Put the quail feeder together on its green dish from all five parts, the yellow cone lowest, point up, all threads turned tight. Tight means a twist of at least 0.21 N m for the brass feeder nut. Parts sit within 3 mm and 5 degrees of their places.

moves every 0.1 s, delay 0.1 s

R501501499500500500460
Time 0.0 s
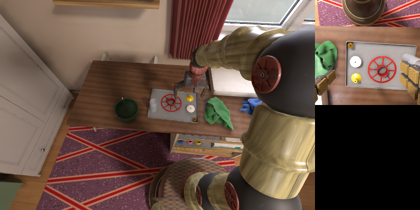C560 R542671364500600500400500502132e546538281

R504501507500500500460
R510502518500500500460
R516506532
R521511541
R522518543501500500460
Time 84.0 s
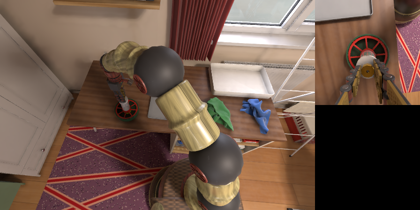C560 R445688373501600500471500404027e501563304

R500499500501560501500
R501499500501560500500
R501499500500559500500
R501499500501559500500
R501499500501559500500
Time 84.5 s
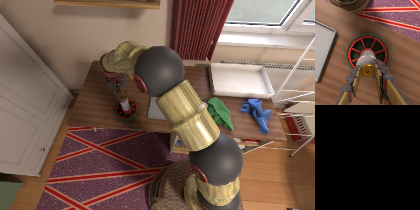C560 R445688373500600499403500475027e501563304

R501499500501560500500
R501499500501560500500
R501499501501559500500
R501499500501559500500
R502499500501560500500
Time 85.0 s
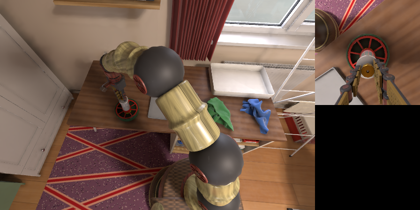C560 R445688373500600500428501570027e501563304

R502499500501559500500
R502499500500555501500
R502499500500549500500
R502500499500542500500
R501500500500535500500
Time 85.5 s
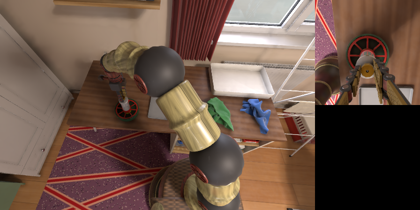C560 R445689373500600500522500598028e501563304

R501499500500526500500
R501499500500520500500
R502499500501517500500
R502499500501515500500
R502499499501510500500
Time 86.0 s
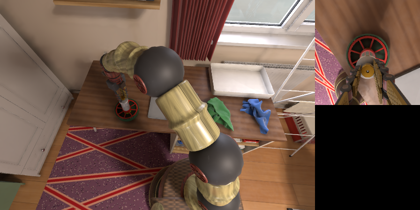C560 R445689373500600499555501583028e501563304

Re495500505
hold
hold
hold
R502499499500501500511
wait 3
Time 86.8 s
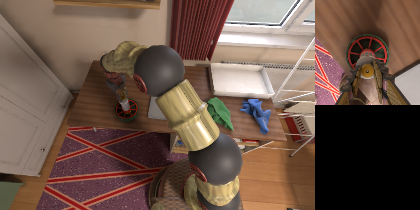C560 R445689373500600500562500579027e501562304

hold
hold
hold
hold
R501492498500500500513
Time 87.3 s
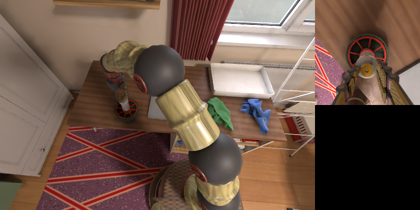C560 R445688373500600500562500578039e501562304

R501477498
R501460499500500500500
R501449499
R501449500
R501459499
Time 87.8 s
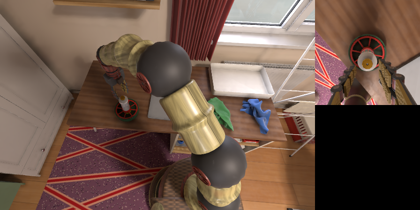C560 R445675373500600500562500578052e504557300

R501475499
R501490499
R501498499
hold
hold
